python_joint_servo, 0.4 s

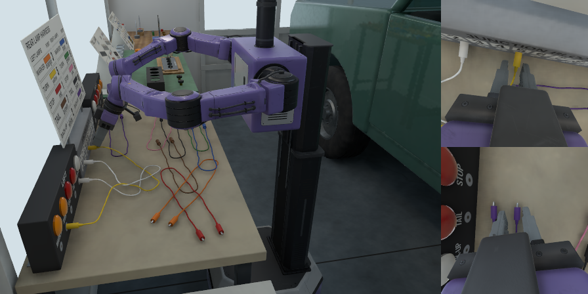R joints 98 44 73 91 -72 -113 157, 579 -308 55, 14 -45 -88, -96 -30 -1, 29. L joints 89 19 87 82 -93 -88 96, 633 26 64, 50 1 -86, 2 -100 0, 23. Torso joints 710. Base. Camera 423 1214 626, -16 -87 -46, -98 18 0
right.servo_j([1.717, 0.771, 1.276, 1.590, -1.252, -1.977, 2.747])
right.gripper.move(0.029)
left.servo_j([1.550, 0.323, 1.511, 1.437, -1.623, -1.543, 1.673])
left.gripper.move(0.023)
torso.move(0.710)
base.move(0.000, 0.000, 0.000)

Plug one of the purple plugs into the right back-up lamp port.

right.servo_j([1.673, 0.739, 1.270, 1.483, -1.177, -1.932, 2.860])
left.servo_j([1.615, 0.593, 1.487, 1.801, -1.534, -1.759, 2.058])
left.gripper.move(0.030)
torso.move(0.714)
